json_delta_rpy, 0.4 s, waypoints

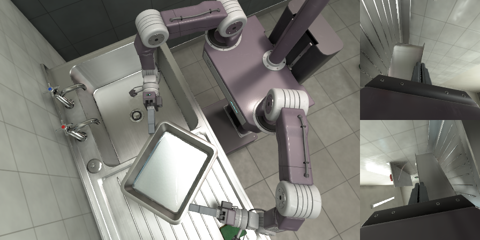R 481 30 192, 38 93 -1, -3 0 -100, 2. L 464 351 192, 79 -61 -3, 3 0 100, 2. Camera 473 276 1090, -12 -26 -96, -90 43 0

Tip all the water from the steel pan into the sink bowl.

{"right": {"position": {"x": -26.5, "y": -93.0, "z": 17.4}, "rotation": {"roll": 0.0, "pitch": 9.4, "yaw": -6.9}, "grip": 0.00}, "left": {"position": {"x": 13.3, "y": -93.6, "z": 20.7}, "rotation": {"roll": -0.3, "pitch": 8.8, "yaw": -8.4}, "grip": 0.00}}
